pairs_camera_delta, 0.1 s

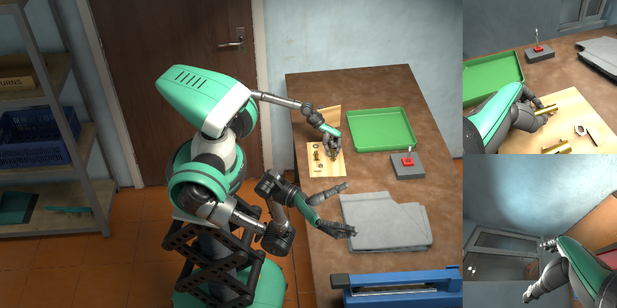R 290 135 1322, 96 -18 -20, 8 90 -43, 96, tips 15 -12 123, 21 106 124, 4 106 125, -13 107 122, -28 104 102. L 434 -1 2262, 5 98 21, -100 3 9, 3, tips 15 -32 124, 16 -58 126, 7 -44 69, -10 -40 61, -21 -39 55. Base. Camera 1574, -10 -74 -67

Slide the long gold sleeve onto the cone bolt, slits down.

R: position x=+0 y=+0 z=+0 thumb thumb_x=+0 thumb_y=+0 thumb_z=+0 | L: position x=+0 y=+0 z=+0 grip=-3 thumb thumb_x=+1 thumb_y=-12 thumb_z=-3 index index_x=+2 index_y=+12 index_z=-5 middle middle_x=+0 middle_y=+0 middle_z=-2 ring ring_x=+0 ring_y=-1 ring_z=-2 little little_x=+0 little_y=+0 little_z=-2 | base forward=+0 left=+0 turn_left=+0.0
